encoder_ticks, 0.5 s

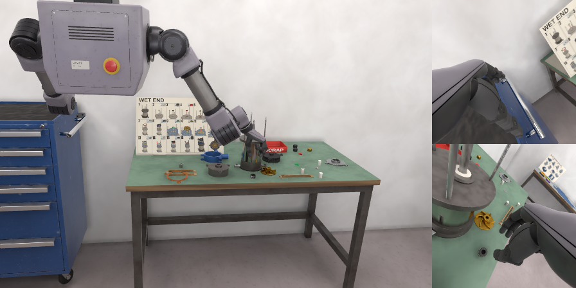R joints 1 33 84 -3 -77 80, 415 -591 123, 0 0 -100, 22 -98 -1, 35, tips 15 22 125, 23 72 125, 5 72 125, -11 40 66, -27 38 59. L joints 39 3 105 3 -108 1, 589 285 413, 0 0 -100, -100 0 0, 96, tips 15 12 123, 26 -105 124, 5 -106 125, -16 -106 122, -40 -102 103. Torso joints 518. Base. Camera -1109 -287 653, 95 -7 -30, -6 -100 4
2057,2420,3002,2009,1170,2955,35,15,22,125,23,72,125,5,72,125,-11,40,66,-27,38,59,2494,2081,3246,2082,824,2057,96,15,12,123,26,-105,124,5,-106,125,-16,-106,122,-40,-102,103,518,0,0,2048

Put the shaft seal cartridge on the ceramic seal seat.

2042,2370,2906,1951,1297,2961,35,15,22,125,23,72,125,5,72,125,-12,40,65,-27,38,59,2494,2080,3246,2082,825,2057,96,15,12,123,26,-105,124,5,-106,125,-16,-106,122,-40,-102,103,518,0,0,2048
